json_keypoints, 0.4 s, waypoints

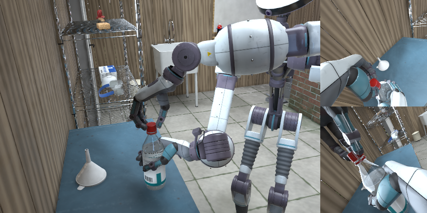R 761 -284 107, 74 -53 -40, -58 -81 0, 32, tips 22 33 151, 30 88 153, 6 85 154. L 730 -266 252, 0 0 -100, -51 86 0, 24, tips 21 -37 152, 34 -80 154, 9 -82 153. Camera 1364 171 638, -78 -49 -39, -52 85 -4
{"right": {"points": [671.6, -220.3, 154.9, 776.1, -263.2, 106.7, 745.5, -305.7, 106.6], "thumb": [21.7, 33.4, 151.1], "index": [30.0, 87.5, 153.1], "middle": [6.3, 84.8, 154.0]}, "left": {"points": [730.7, -265.7, 371.9, 719.3, -246.8, 251.8, 741.7, -285.0, 251.9], "thumb": [21.3, -36.6, 152.5], "index": [33.7, -80.5, 153.9], "middle": [9.2, -82.2, 153.4]}}

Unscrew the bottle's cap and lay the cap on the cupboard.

{"right": {"points": [671.4, -220.6, 154.8, 771.4, -269.8, 106.5, 749.3, -300.2, 106.4], "thumb": [23.5, 56.9, 145.2], "index": [29.8, 80.0, 151.6], "middle": [6.7, 69.0, 147.3]}, "left": {"points": [730.4, -266.3, 371.8, 717.0, -260.2, 251.8, 743.6, -273.9, 251.9], "thumb": [24.4, -64.9, 142.4], "index": [32.0, -68.6, 149.7], "middle": [8.5, -68.7, 148.3]}}
